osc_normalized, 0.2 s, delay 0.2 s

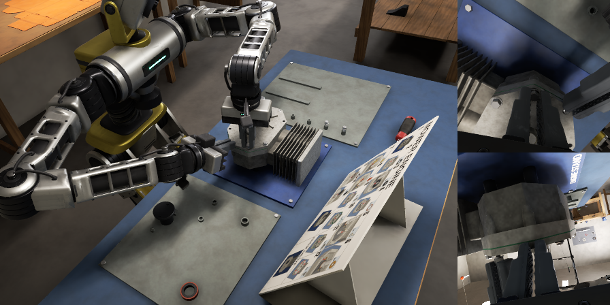R 378 -89 934, 18 91 -37, -98 20 0, 5. L 427 -74 949, 0 0 -100, -97 -26 0, 9. Base. Camera 770 -687 1577, -40 61 -68, 87 49 -7

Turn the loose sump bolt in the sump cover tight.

[0.000, 0.000, 0.000, 0.000, 0.000, 0.000, 0.86, -0.001, 0.000, 0.000, 0.011, -0.016, -0.716, 1.00, 0.000, 0.000, 0.000]
